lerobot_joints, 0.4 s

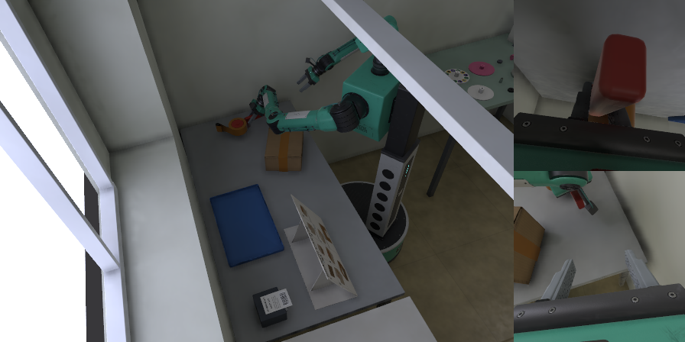R joints 80 54 -101 118 49 -32 36, 586 -128 188, 50 55 -67, 74 -67 -1, 70. L joints 62 8 -78 53 22 -96 113, 753 172 53, 27 64 -72, -92 40 0, 22. Torso joints 691. Base. Camera -541 1438 1635, 47 -46 -75, -76 -64 -8
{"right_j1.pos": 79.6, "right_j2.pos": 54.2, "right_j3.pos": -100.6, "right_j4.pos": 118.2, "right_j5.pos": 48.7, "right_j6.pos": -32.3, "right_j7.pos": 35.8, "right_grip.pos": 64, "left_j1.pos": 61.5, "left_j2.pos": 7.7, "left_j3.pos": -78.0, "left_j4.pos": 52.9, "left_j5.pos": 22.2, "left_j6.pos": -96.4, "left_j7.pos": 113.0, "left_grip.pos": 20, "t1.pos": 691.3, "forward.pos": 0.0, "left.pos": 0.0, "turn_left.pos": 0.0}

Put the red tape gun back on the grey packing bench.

{"right_j1.pos": 79.5, "right_j2.pos": 54.2, "right_j3.pos": -100.6, "right_j4.pos": 118.2, "right_j5.pos": 48.7, "right_j6.pos": -32.2, "right_j7.pos": 35.8, "right_grip.pos": 64, "left_j1.pos": 59.6, "left_j2.pos": 4.9, "left_j3.pos": -78.7, "left_j4.pos": 46.7, "left_j5.pos": 19.9, "left_j6.pos": -92.5, "left_j7.pos": 114.2, "left_grip.pos": 45, "t1.pos": 691.5, "forward.pos": 0.1, "left.pos": 0.0, "turn_left.pos": 0.0}
